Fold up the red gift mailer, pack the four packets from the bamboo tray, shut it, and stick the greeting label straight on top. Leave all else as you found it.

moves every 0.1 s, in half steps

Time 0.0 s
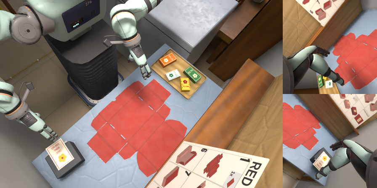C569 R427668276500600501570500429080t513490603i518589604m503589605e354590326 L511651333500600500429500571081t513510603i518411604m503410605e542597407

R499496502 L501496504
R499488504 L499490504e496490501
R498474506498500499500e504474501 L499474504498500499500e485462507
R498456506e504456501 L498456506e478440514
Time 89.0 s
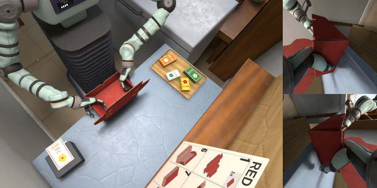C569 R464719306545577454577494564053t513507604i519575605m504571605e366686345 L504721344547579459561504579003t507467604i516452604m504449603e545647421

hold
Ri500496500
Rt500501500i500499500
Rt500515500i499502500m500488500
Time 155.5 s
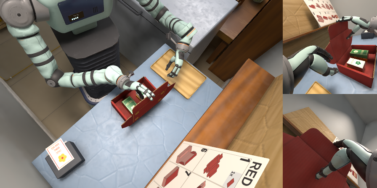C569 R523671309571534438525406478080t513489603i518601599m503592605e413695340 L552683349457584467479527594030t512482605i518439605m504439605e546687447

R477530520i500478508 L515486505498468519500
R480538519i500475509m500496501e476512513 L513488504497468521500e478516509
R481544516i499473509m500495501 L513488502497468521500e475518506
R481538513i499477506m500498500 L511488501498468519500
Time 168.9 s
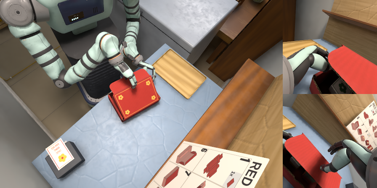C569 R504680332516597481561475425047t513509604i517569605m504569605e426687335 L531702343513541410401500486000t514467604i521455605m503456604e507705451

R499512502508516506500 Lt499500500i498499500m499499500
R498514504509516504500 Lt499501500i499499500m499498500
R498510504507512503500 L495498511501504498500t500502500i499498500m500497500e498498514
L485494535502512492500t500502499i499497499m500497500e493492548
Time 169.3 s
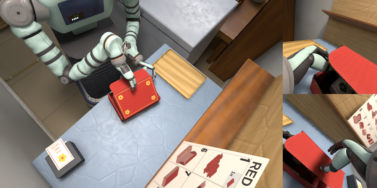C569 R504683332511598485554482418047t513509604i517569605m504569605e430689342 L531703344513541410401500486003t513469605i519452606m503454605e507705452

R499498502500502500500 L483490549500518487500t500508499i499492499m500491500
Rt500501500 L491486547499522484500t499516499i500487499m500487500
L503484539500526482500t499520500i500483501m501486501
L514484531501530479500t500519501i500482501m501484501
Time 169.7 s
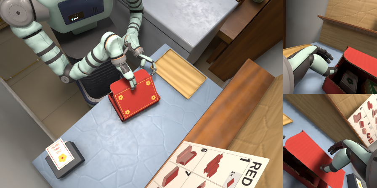C569 R504684332510598485553483417047t512510604i517569605m504569605e430690343 L529700354502540409401513503030t513483604i518440605m503442605e514699467

L519482525501530479500t500518501i500482501m500482501
R497498501 L523482522501530479500t500512500i500487500m500483500e588438542
L525482517501530479500
Rt500500501 L525484508502530481500
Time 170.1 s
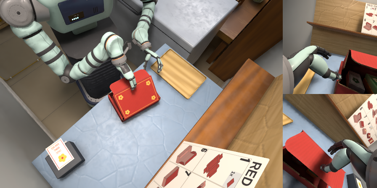C569 R504684332510598485553483417046t512510604i517569605m504569605e430690343 L533697359488543410408528526065t513500605i518422606m503422606e533686476

L529488496503530479500
Rt501500501 L533490482501530479500
L534490474501530479500e545468484
L537490469501530479500e540474477
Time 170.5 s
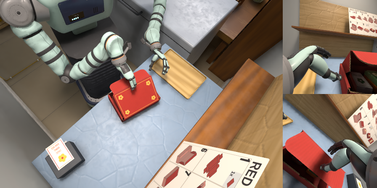C569 R504684332510598485553483417046t513510605i517569605m504569605e430690343 L539696357476547415420540545067t513501604i518421606m503420605e545676475

L538490467501530479500e541472471
Rt500500499 L539492465501530479500e536478466
L539492465501530480500
L536492466501530480500
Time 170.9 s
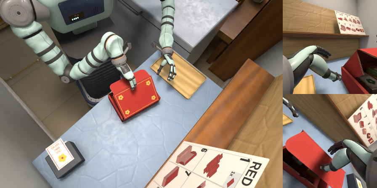C569 R504684332510598485553483417046t513510605i517569605m504569605e430690343 L549695348463553424443552563067t513501604i518421606m503420605e553672468

L530494466501528479500
L524496463503528479500
L517498459503530479500
L510502460501530479500
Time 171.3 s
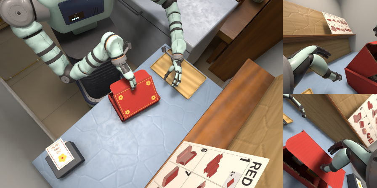C569 R504684332510598485553483417046t513510604i517569605m504569605e430690343 L555695340456561434468558575067t513501604i518421606m503420605e556674457

L502506459501530479500
Rt500499500 L495508455501530479500
L489510455503530479500
L484512455504528478500
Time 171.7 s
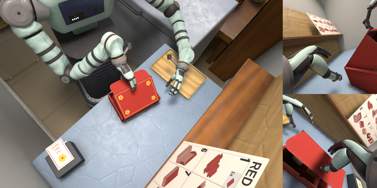C569 R504684332510598485553483417046t513510604i517569605m504569605e430690343 L555698330452569445496561579067t513501604i518421606m503420605e559674442

L484512455502528477500
L485512453501530479500
L482512454501530479500
L481512456502530477500
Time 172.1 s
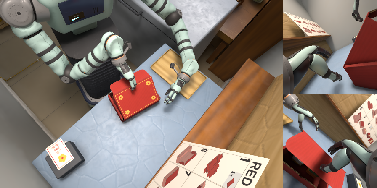C569 R504684332510598485553483417047t513509604i517569605m504569605e430690343 L551702320453577457524558578067t513501604i518421606m503420605e560671425

Rt500500501 L480512459504528478500
L475512464503528479500
L466514468501528479500
L457518475501530479500
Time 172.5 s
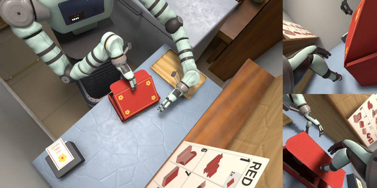C569 R504684332510598485553483417047t513510605i517569605m504569605e430690343 L547706313456584467547552571067t513501604i518421606m503420605e557667408

L452520479502530477500
L449520482502528477500
R497498501t499500499 L450518485501528479500
L451516486503528479500
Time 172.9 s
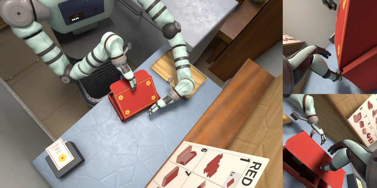C569 R504684332510598485553483417046t513510605i517569605m504569605e430690343 L536712308466591478572541556067t513501604i518421606m503420605e552664397

L461512488503522484500
L480504495502512492500
L493498501
hold
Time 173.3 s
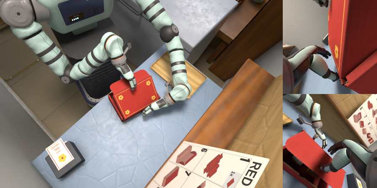C569 R504684332510598486553483417047t512510604i517569605m504569605e430690343 L531714306470594483580534549067t513501604i518421606m503420605e549662391

hold
R497510501487504505500 L492500507
R497524501474508508500t501500500 L486502511
R499530502471508501500 L485502513498502499500
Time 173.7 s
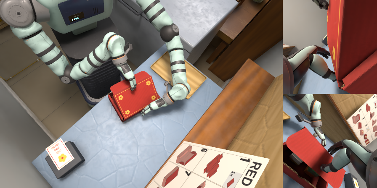C569 R504686332507597478551478417046t512510604i517569605m504569605e429690343 L531715307471594483580534549067t513501604i518421606m503420605e550663392

R499532502470504497500 L488502512
R498536499477502493500e480490464 L492500507
R499536497484500492500t501501501 L494500504
R497536501490500493500 Li502500499
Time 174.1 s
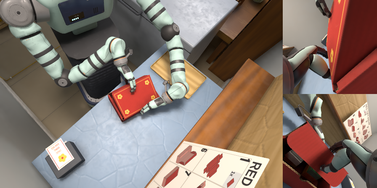C569 R504694331509590458548459422048t512508604i517569605m504569605e425688337 L529715308471594482581534548068t513501604i516421606m503420605e551664394

R496534505495500496500
R495528506505500503500t501503500
R495522506515500510500t501505500i500497500m500499500
R496518505524498514500t500509500i500495500m500497500 Li503498500
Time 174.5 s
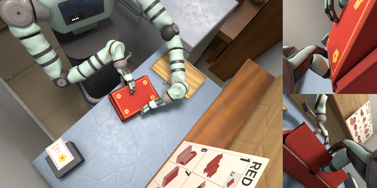C569 R504701333507592460548462421050t513506605i517569605m503569605e424690338 L529715308470594482581534548067t512501604i516422605m503420605e551664394

R497516501530500517500e506502510
R498516499532500517500i500496500m500497500
R498516499531500519500t500506499i500495500m500497500 Li503499501
R498516499531500519500t500506499i500495500m500496500
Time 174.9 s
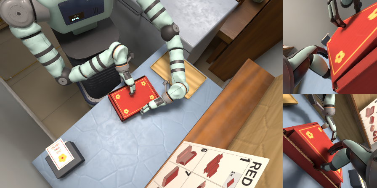C569 R503705333494598482552488415040t513513605i517566605m503566605e426691341 L529716308470594482581534548068t513501604i518420605m503420605e550664394

R498516499530500517500t500507499i500494500
R497510501517500510500t500502500i501500500m500502500
Rt500493500i501506500m500506500 Li500501500
R496508503502500501500i501506500 L496498503
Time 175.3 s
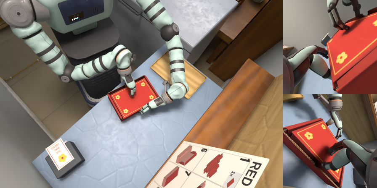C569 R503706334487599495552503415036t513516604i517565605m503566605e428691345 L529715309471594482581534548068t513501604i519419606m503420605e550664394

Ri501506500m500503500 Li500501500
Ri501506501
Ri501506501 Li501501500
Ri502507501
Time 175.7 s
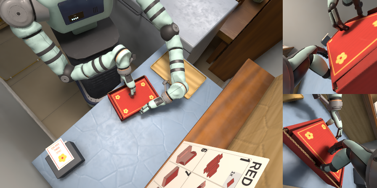C569 R503707334487599495552503415044t513510604i517566605m503569605e428691345 L529715309471594482581534548068t513501604i518420605m503420605e550664394

Re500502504
Ri502508501e502508519
R496496498t500505500i501498501m500495500 L501494498
R493472501t500506500i501496501 L504486491
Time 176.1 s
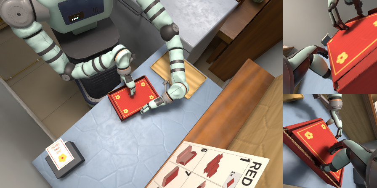C569 R502706334487599496552503415042t513512604i518567606m503567605e428693348 L529715308470594483581534548068t513501604i518421605m503420605e550663394

R485446499i500495500m500495500 L508476488
R473438496t500502500i499498500m500499500 L507468495i499500500
R461448488496500498500t501510499i499494499m500496499 L507464503
R450468478488496488500t500499500i500499500m500499500 L509454509
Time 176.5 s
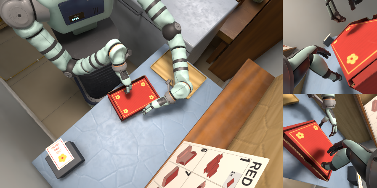C569 R498695332488599496553503415033t513517604i517562605m503563605e430694354 L531710307471594482581534548068t513501604i518421605m503420605e552660393

R437484465482492478500t500507499i500494499m500497499 L514450513
R421494451481492475500t499497500i500502500m500500501 L515450516
R410496443481492475500 L516454519501500498500
R406496442480490473500e331464408 L516464523499500493500e518490522
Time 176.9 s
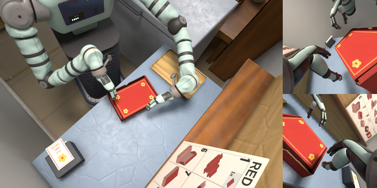C569 R480693320509597479556478420031t512518604i517561605m503562606e405696338 L536699311472594482581533548068t513501604i518421605m503420605e557655398

R407496444478490472500t500498501e319440420 L514474527499502488500
R407498444480490473500e318424448 L515482529498502486500
R407498444480490473500e324412478 L516486532496502480500
R410496443480490473500e339402503 L517490535497504479500
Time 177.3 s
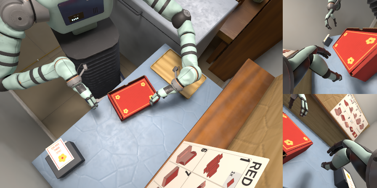C569 R460693307531588466554454430033t512516605i517562605m503562606e365680326 L540695317485597480586523546068t513501604i518421605m503420605e563653405

R410496443480490473500e357400525 L518490537496504480500
R410498443478490472500e381410545 L519490538496502480500
R411498444478490472500 L522492537497502479500
R412498442478490472500 L522492537497502479500
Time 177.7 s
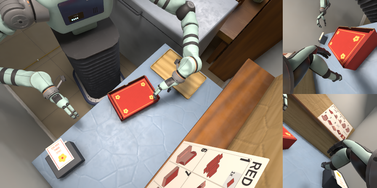C569 R443692295549576457549435442033t512517605i517562605m503562606e337660335 L544694324499597478589511544068t513501604i518421605m503420605e567649414

R422500449481490475500 L518492533497502483500
R441504465488494483500e479538576 L511494523499502488500
R461504475491498487500e499554566 L506496514501502494500
R477494478491498487500e526596585 L505496509500502496500
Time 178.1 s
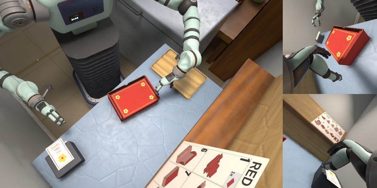C569 R431692287562563453542423452033t512517605i517562605m503562606e331666352 L547693329508597476590503543068t513501604i518421605m503420605e569646419

R475496479492498489500e574646624 L505496509500500496500
R465506481e594634614 L506496512500500496500
R460510481495500493500e590590572 L504496511
R458512471491498487500 L502498505499500497500
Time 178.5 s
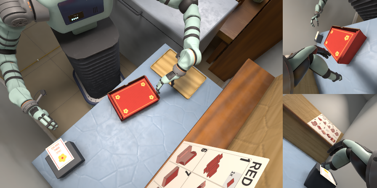C569 R423693281567555451537417458033t512517605i517562605m503562606e348691374 L549693331511596476590500543068t513501604i518421605m503420605e570645421

R456520463490496484500
R458532458489494486500
R463538458490496489500 L497496501
R467538462492498489500
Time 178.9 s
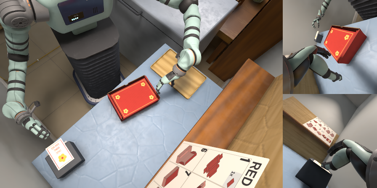C569 R414700271575544450529411465033t512517605i517562605m503562606e361699372 L549693330512596476590500543068t513501604i518421605m503420605e570645421

R475530473495498493500
R488512488497500496500
hold
hold
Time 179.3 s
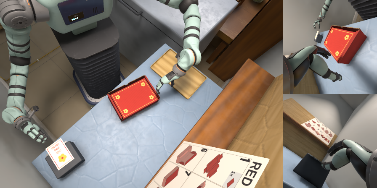C569 R412703269576540449526409468033t512517605i517562605m503562606e363700368 L549693331512596476590500543068t513501604i518421605m503420605e570645421

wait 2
R500498500
hold
R501498503
R501498503
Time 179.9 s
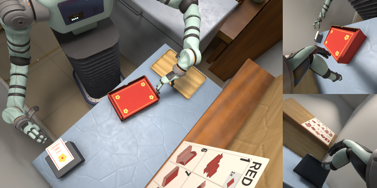C569 R412703269576541449527409467033t512517605i517562605m503562606e364700368 L549693331512596476590500543068t513501604i518421605m503420605e570645421

hold
hold
Lt503498501i500498500
Lt525484500i501491498m500493500
Lt545461490i503473489m500483499
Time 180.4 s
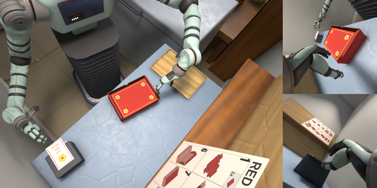C569 R412704269576541449527409467033t512517605i517562605m503562606e364700368 L549693331512596476590500543065t527494606i518415604m503417606e570645421

Lt545441474i504466481m500463490
Lt519432462i503473482m500459482
Lt493445465m500474486
Li501494494
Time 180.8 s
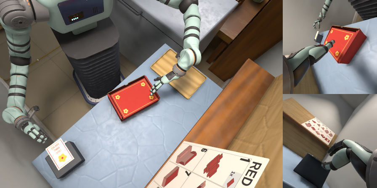C569 R412704269576541449527409467033t512517605i517562605m503562606e364700368 L549693331512596476590500543029t558422567i522384586m503376591e570645421

Lt490488492i501495495m500496495
Lt494496498m500495495
R505500498 Lt495497499
R516504490
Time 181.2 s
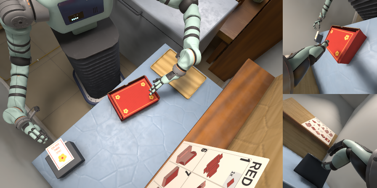C569 R413704268576541449527409467033t512517605i517562605m503562606e364700367 L549693331512596476590500543026t548414563i522380582m503371586e570645421

R526508483 Lt497499500
R528510483
R528510483
R526510483
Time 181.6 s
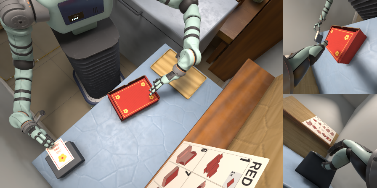C569 R420707264576540449526409467033t512517605i517562605m503562606e368701363 L549693331512596476590500543025t546413563i522380582m503371586e570645421

R519506487 Lt500499500
R509500495
hold
hold
hold
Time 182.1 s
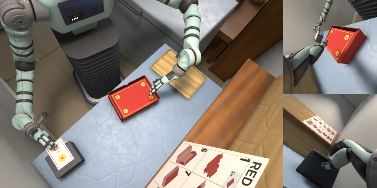C569 R422708262576541449527409467033t512517605i517562605m503562606e370701361 L549693331512596476590500543025t546413563i522380582m503371586e570645421

Rt500503499i500499500m500497499
Rt500506499i500496500m500494499
Rt500506500
Ri500496500m500495500
Rt500503500i500496500m500496500
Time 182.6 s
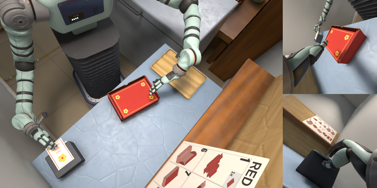C569 R422708262576541449527409467022t513522604i517558605m503556605e370701361 L549693331512596476590500543025t546413563i522380582m503371586e570645421

Rt500504500i500496500m500496500
Rt500504500i500496500m500495500
Rt500504500i500496500m500496500
Rt500504500i500496500m500496500
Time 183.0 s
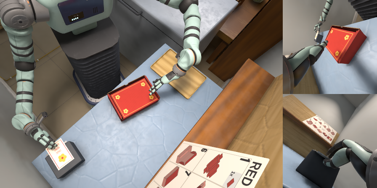C569 R422708262576541449527409467013t513526604i517554605m503551605e370701361 L549693331512596476590500543025t546413563i522380582m503371586e570645421

Rt500504500i500496500m500495500
Rt500504500i500496500
Rt500504500i500495500m500495500
Rt500505500i500495500m500501500
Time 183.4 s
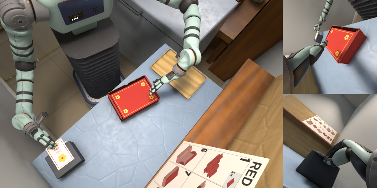C569 R422708262576541449527409467005t513531604i517549605m503547606e370701361 L549693331512596476590500543025t546413563i522380582m503371586e570645421

Ri500495500
Rt500505500i500495500
Rt500505498i500497499m500496499
Rt502517493i499489495m500492497
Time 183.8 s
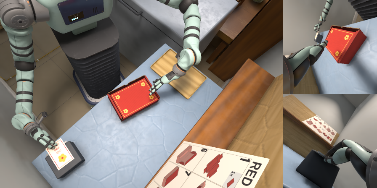C569 R421708262576541449527409467001t513534605i518546606m503548606e370701361 L549693331512596476590500543025t546413563i522380582m503371586e570645421

Rt503527485i499482490m501488495
Rt504530482i499480488m501488493
Rt504528483
Rt504527484m500488494
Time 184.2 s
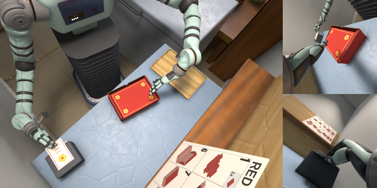C569 R422707262576540449526409468000t513537603i517544605m504547605e370701361 L549693331512596476590500543025t546413563i522380582m503371586e570645421

hold
Rt504526485
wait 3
R498498504
R496482509
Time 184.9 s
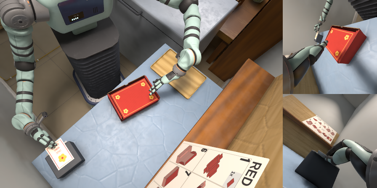C569 R422707262576540449526409468000t513537603i517544604m505546605e370701361 L549693331512596476590500543025t546413563i522380582m503371586e570645421

R492462516
R491448524e478496518
R496442527e480496519
R517440535500498500500e481496522
